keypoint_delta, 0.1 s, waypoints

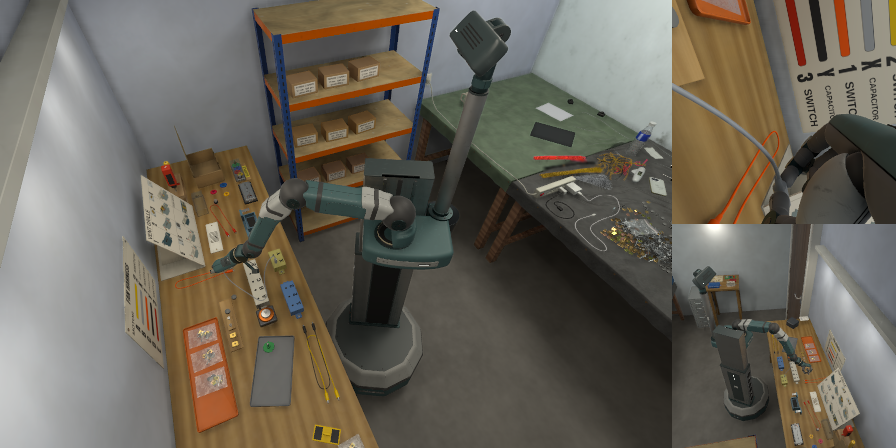R -491 1233 850, -35 83 44, -86 -11 -49, 1, tips 18 34 106, 18 57 108, 6 44 64. Base. Camera 1311, 0 75 67, 100 0 0

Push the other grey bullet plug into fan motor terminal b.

R504485506501507487508507494t500506497i501492496m500500499 B500500500
